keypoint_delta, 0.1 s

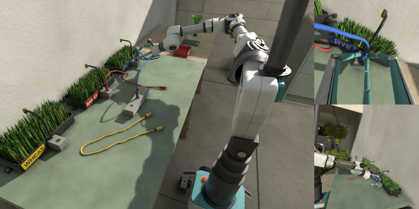R -133 602 1224, -81 49 31, 39 5 92, 12, tips 0 -22 200, 7 4 197, -6 5 196. Base. Camera 666, 1 65 76, 100 -2 0

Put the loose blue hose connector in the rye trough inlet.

R487476504526537496523536488t500501500i500500500m500500500 B500500500
